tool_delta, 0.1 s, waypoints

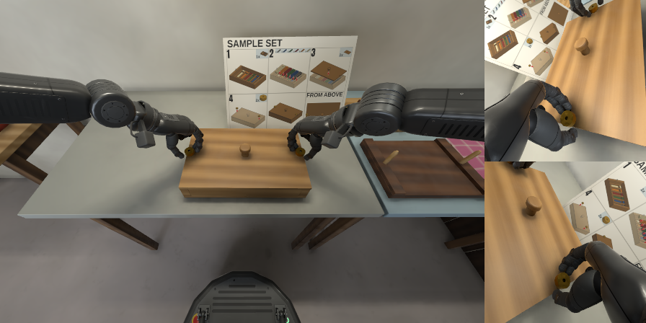R 171 396 337, 0 100 -1, -62 1 78, 32, tips 15 23 125, 24 70 125, 7 70 125, -10 40 66, -21 40 59. L -156 396 339, 0 100 0, -79 -1 -62, 32, tips 15 -23 124, 23 -70 125, 6 -70 125, -10 -41 65, -21 -40 57. Base. Head 0 43. Camera 472, 0 80 60, 100 0 0

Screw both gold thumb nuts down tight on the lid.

R499501500499500455501t500500500i500500500r500500499l500500501 L500500500500501455499t500500500i500501500m500500500r500500500l500500501 B500499500 E499500
